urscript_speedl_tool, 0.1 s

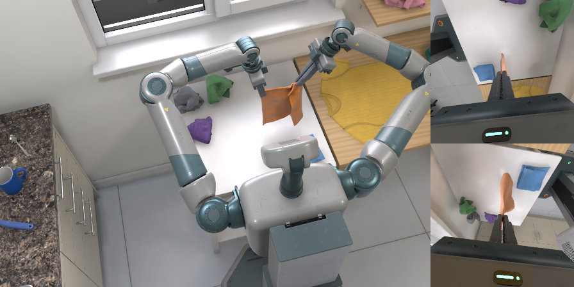R 203 1450 1150, -52 85 -11, 22 0 -98, 5. L 60 1463 1117, 20 98 5, -23 0 97, 3. Base. Camera 2536, -7 85 52, 100 8 0

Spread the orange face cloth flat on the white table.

speedl(in_tool([0.071, 0.023, 0.112, -0.03, 0.00, 0.02]), a=5) # right
rq_move(245) # right
speedl(in_tool([0.030, -0.023, 0.125, 0.04, 0.01, 0.03]), a=5) # left
rq_move(248) # left
set_base([0.000, 0.000, 0.00])
